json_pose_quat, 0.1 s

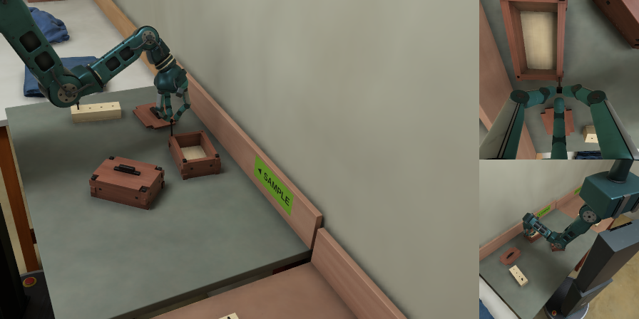R 451 219 127, 0 0 -100, -99 17 0, 13, tips 0 -15 152, 13 7 152, -12 7 152. Base. Camera 560 -1072 860, 7 82 -56, 100 -4 7
{"arm": {"position": [0.451, 0.219, 0.127], "rotation": [0.001, 0.646, -0.764, 0.001], "gripper": 0.013, "thumb": [0.000, -0.015, 0.152], "index": [0.013, 0.007, 0.152], "middle": [-0.012, 0.007, 0.152]}, "base": [0.000, 0.000, 0.000]}

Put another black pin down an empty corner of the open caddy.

{"arm": {"rotation": [0.001, 0.646, -0.763, 0.001], "gripper": 0.005, "thumb": [0.000, -0.011, 0.152], "index": [0.009, 0.005, 0.152], "middle": [-0.008, 0.005, 0.152]}}
